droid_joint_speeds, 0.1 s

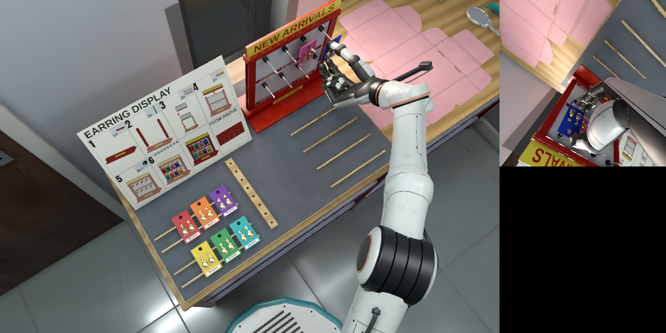R joints 54 51 63 46 57 74, 728 -573 241, 100 3 1, 1 1 -100, 64, tips 21 25 177, 33 109 178, 9 113 178, -14 61 80, -31 59 72. Torso joints 573. Base. Camera 309 -17 1096, 30 -20 -93, -56 -83 0

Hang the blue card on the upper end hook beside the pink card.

[-0.06, 0.12, -0.22, -0.07, 0.00, 0.15, 0.64, 0.000, 0.000, 0.000, 0.000, 0.000, 0.000, 0.000, 0.000, 0.000, 0.000, 0.000, 0.000, 0.000, 0.000, 0.000, 0.000, 0.000, 0.000, 0.00]
